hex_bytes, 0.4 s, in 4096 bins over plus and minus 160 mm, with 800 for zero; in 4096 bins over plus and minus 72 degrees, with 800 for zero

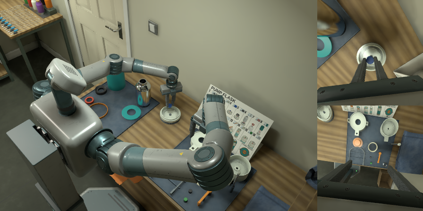R 216 1004 701, 0 100 0, 73 0 -69, 128. L 90 1285 1200, -1 100 -1, 96 2 29, 26. Base. Camera 1393, 1 73 68, 100 -1 0

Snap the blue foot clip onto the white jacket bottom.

7FE7FC7FE8008008000008068068D9800800800FFF800800800
